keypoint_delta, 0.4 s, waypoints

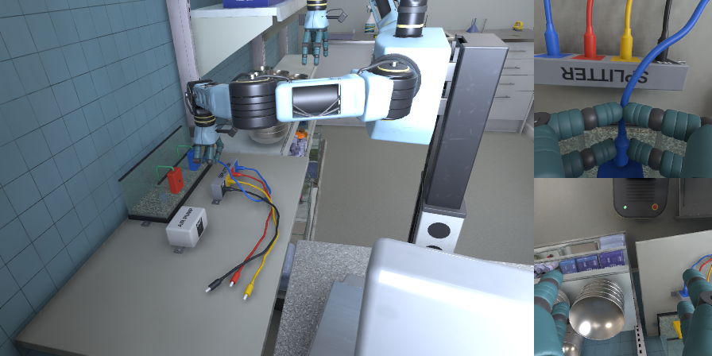R 144 219 1109, 0 100 0, -36 0 -93, 112, tips 19 -66 131, 19 66 131, -19 66 131, -19 -66 131. L -193 474 885, -2 100 0, -18 -1 -98, 0, tips 19 7 108, 19 -8 108, -19 -12 107, -19 10 107. Base. Camera 1465, -2 51 86, 100 5 0

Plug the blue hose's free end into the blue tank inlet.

R499500500500501501500501501 L486500503499500501499500501t500487489i500519481m500519483r500481483 B500500500
